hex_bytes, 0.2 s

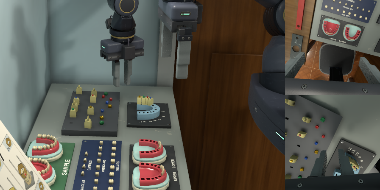R -38 499 1232, 1 100 0, 86 -1 51, 23. L 72 306 868, 0 100 0, -19 0 98, 110. Base. Camera 580, 2 40 92, 100 -4 0

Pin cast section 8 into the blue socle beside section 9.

98A67B80A80C805B3DCA4800800800800800800000800800800
